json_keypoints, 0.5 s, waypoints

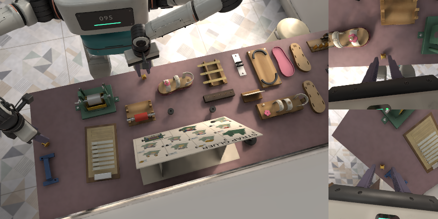R 500 -315 108, 0 1 -100, 75 66 0, 52. L 266 113 63, 0 0 -100, 20 -98 0, 32. Base. Camera 776 85 999, -32 9 -94, 16 99 4
{"right": {"points": [500.2, -316.2, 227.5, 472.7, -339.0, 107.4, 526.7, -291.0, 107.7]}, "left": {"points": [265.3, 112.9, 182.9, 270.7, 87.7, 62.9, 260.3, 138.2, 62.9]}, "base": [0.0, 0.0, 0.000]}

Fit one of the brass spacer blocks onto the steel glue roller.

{"right": {"points": [510.9, -330.9, 184.5, 485.8, -355.8, 64.3, 537.4, -305.2, 64.8]}, "left": {"points": [265.6, 112.9, 183.3, 270.9, 87.7, 63.3, 260.6, 138.2, 63.3]}}
